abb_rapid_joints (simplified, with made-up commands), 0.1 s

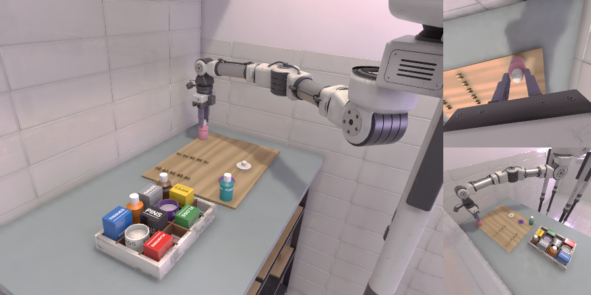R joints 38 91 -97 38 96 -86 -10, 903 -233 93, -1 0 -100, 16 -99 0, 31. Torso joints 658. Base. Camera 140 711 562, 52 -74 -44, -80 -60 6
MoveAbsJ [37.9,90.6,-97.4,37.6,96.1,-86.4,-10.0], v10, fine, tool0;
g_MoveTo 30.7;
Set_torso [657.7];
Set_base [0.0,0.0,0.0];

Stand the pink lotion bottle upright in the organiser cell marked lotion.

MoveAbsJ [37.4,90.9,-99.5,36.9,98.0,-85.3,-10.4], v100, fine, tool0;
Set_base [-0.3,0.1,0.0];
